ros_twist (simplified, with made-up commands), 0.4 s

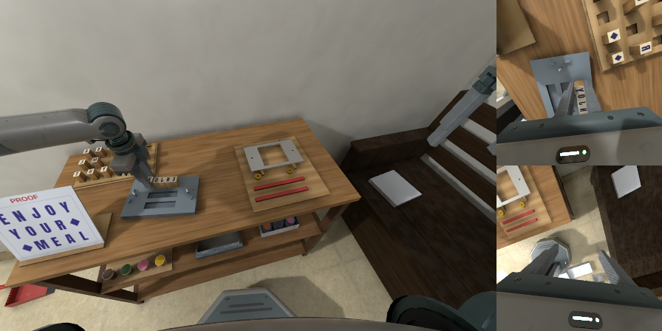R 388 -473 325, 0 0 -100, -30 -96 0, 102. L 538 316 56, 3 1 -100, 100 0 3, 23. Base. Camera 132 -6 589, 65 -4 -76, -6 -100 0

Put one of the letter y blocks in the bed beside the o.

right_twist: {linear: {x: 0.001, y: 0.000, z: 0.000}, angular: {x: 0.00, y: 0.00, z: 0.00}}
right_gripper: {position: 0.102}
left_twist: {linear: {x: 0.000, y: -0.002, z: -0.018}, angular: {x: 0.00, y: 0.02, z: 0.00}}
left_gripper: {position: 0.015}
cmd_vel: {linear: {x: 0.000, y: 0.000}, angular: {z: 0.000}}
